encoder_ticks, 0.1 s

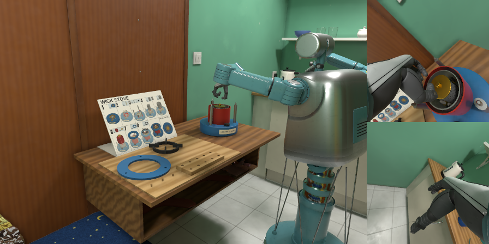R joints 71 99 -37 113 78 -84 44, 423 -521 283, 0 0 -100, 88 -48 0, 96, tips 15 -12 123, 21 106 124, 4 106 125. L joints 116 36 -99 101 62 -79 81, 601 161 211, 6 1 -100, -98 -20 -6, 14, tips 18 -27 107, 17 -67 107, 6 -44 74. Torso joints 243. Base. Camera -561 1283 538, 77 -56 -29, -58 -81 2
2859,3175,1628,3335,2932,1095,2548,96,15,-12,123,21,106,124,4,106,125,3363,2454,924,3202,2753,1149,2973,14,18,-27,107,17,-67,107,6,-44,74,243,0,0,2048

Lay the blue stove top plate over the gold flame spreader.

2860,3175,1630,3336,2933,1093,2548,96,15,-12,123,21,106,124,4,106,125,3388,2476,905,3225,2769,1115,3024,31,16,-14,109,15,-79,109,6,-44,74,242,0,0,2048
